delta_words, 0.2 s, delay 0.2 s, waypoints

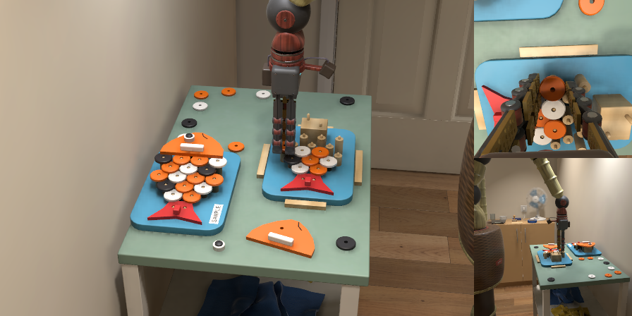R 86 820 1329, 0 100 0, 15 0 99, 34. Base. Camera 1669, -1 55 84, 100 2 0

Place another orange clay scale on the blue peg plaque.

R down 9 ccw 1 close 5 B501500500
